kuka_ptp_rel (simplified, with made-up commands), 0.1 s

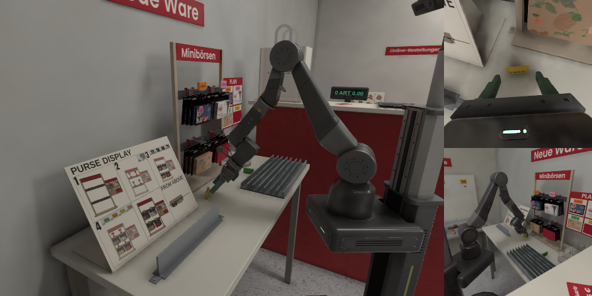R joints 28 44 98 87 12 -103, 546 -208 46, 62 -9 -78, -14 -99 0, 76. Torso joints 523. Base. Camera 534 813 524, -2 -96 -29, -100 2 1

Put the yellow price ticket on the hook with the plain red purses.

PTP_REL {A1 -0.10, A2 1.18, A3 -0.94, A4 1.26, A5 -0.06, A6 -1.21}
